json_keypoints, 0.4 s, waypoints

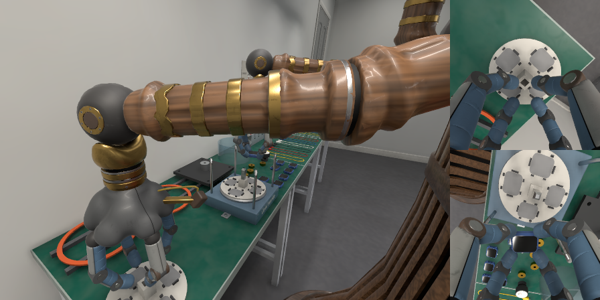R 434 -68 958, 0 -1 -100, 88 -48 1, 43, tips 0 -32 178, 31 0 178, 0 31 178, -32 0 178. L 432 395 872, 0 -1 -100, -99 14 -1, 34, tips 0 27 179, 27 0 179, 0 -27 179, -27 0 179. Camera 155 545 1205, 51 -79 -34, -84 -55 1
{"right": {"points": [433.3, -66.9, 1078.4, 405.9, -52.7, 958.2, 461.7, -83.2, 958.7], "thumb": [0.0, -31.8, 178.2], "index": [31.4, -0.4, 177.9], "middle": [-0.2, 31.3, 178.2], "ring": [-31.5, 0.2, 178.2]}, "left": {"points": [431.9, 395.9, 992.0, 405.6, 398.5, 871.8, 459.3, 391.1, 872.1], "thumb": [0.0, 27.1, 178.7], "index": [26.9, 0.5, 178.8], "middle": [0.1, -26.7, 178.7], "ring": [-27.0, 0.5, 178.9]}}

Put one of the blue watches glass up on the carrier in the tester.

{"right": {"points": [434.4, -43.9, 1024.2, 416.4, -27.1, 904.2, 452.2, -61.4, 904.2], "thumb": [0.0, -23.0, 174.7], "index": [19.8, 0.2, 172.5], "middle": [0.0, 19.8, 172.5], "ring": [-19.5, -0.1, 172.5]}, "left": {"points": [431.7, 394.9, 991.9, 405.6, 397.9, 871.7, 459.1, 390.3, 872.0], "thumb": [0.0, 27.4, 178.8], "index": [27.2, 0.5, 178.9], "middle": [0.1, -27.1, 178.9], "ring": [-26.9, 0.4, 178.9]}}
